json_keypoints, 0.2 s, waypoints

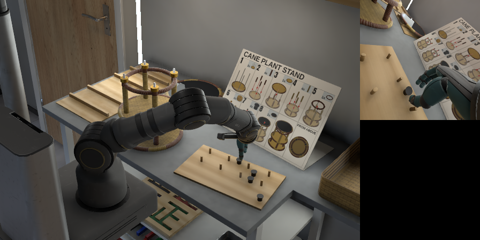R 559 -111 51, 0 0 -100, 86 50 0, 28, tips 13 20 104, 18 60 105, 4 62 105. Base. Camera -543 -833 1005, 62 57 -53, 68 -74 1
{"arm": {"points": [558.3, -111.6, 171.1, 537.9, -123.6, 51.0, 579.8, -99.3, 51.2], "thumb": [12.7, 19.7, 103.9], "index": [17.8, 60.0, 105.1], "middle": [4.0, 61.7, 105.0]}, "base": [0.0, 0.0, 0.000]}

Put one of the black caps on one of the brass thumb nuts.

{"arm": {"points": [555.0, -103.6, 151.8, 541.1, -111.9, 31.8, 570.0, -95.1, 31.9], "thumb": [13.7, 33.8, 100.9], "index": [17.8, 50.0, 103.1], "middle": [4.0, 55.7, 104.0]}, "base": [0.0, -0.1, 0.000]}
